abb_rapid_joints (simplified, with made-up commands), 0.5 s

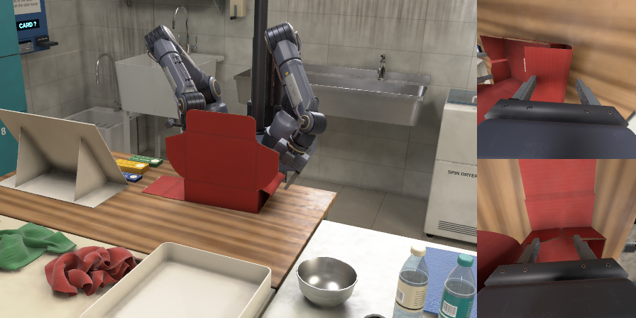R joints -8 47 22 92 -41 59 -42, 478 -34 87, 1 1 -100, -100 -6 -1, 68. L joints -27 44 -65 105 -128 -68 125, 434 242 88, 3 -47 -88, -5 88 -47, 80. Torso joints 486. Base. Camera 1903 727 751, -86 -36 -36, -39 92 2
T_ROB_R: MoveAbsJ [-8.5,47.1,22.2,91.9,-40.7,59.3,-42.3], v10, fine, tool0;
T_ROB_R: g_MoveTo 68.5;
T_ROB_L: MoveAbsJ [-26.7,44.3,-64.7,104.7,-127.8,-67.9,124.7], v10, fine, tool0;
T_ROB_L: g_MoveTo 79.7;
Set_torso [486.5];
Set_base [0.0,0.0,0.0];

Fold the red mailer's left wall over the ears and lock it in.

T_ROB_R: MoveAbsJ [-8.3,47.8,21.9,92.3,-40.9,58.9,-42.1], v20, fine, tool0;
T_ROB_R: g_MoveTo 69.2;
T_ROB_L: MoveAbsJ [-33.9,45.5,-65.2,107.4,-126.8,-63.4,128.9], v80, fine, tool0;
T_ROB_L: g_MoveTo 37.7;
